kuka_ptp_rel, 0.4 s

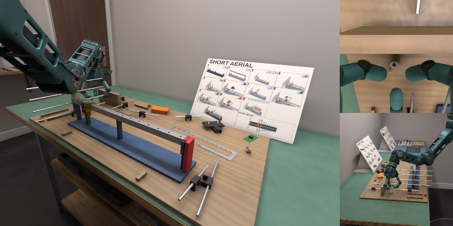R joints -37 41 72 16 -76 157, 516 365 53, 0 0 -100, -49 -87 0, 29, tips 0 -23 136, 20 11 136, -20 11 136. Torso joints 618. Base. Camera 64 -362 315, 78 50 -38, 56 -83 5

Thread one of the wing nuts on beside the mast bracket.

PTP_REL {A1 -0.02, A2 -0.53, A3 -0.95, A4 0.10, A5 1.41, A6 -0.39}
GRIP(29.5)
